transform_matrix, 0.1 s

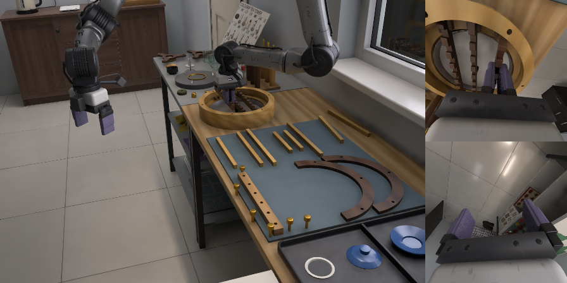R 558 -85 198, 0 0 -100, 0 100 0, 94. L 9 -3 92, 0 0 -100, 77 -64 0, 9. Base. Camera 1213 772 669, -72 -51 -46, -56 83 -4
right matrix: -1.000 0.000 0.000 0.558 0.000 1.000 0.000 -0.085 0.000 0.000 -1.000 0.198; gripper: 0.094
left matrix: 0.642 0.767 -0.003 0.009 0.767 -0.642 0.000 -0.003 -0.002 -0.002 -1.000 0.092; gripper: 0.009
base: 0.000 0.000 0.000

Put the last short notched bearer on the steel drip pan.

left matrix: 0.641 0.767 -0.002 0.009 0.767 -0.641 -0.001 -0.003 -0.002 -0.001 -1.000 0.085; gripper: 0.000
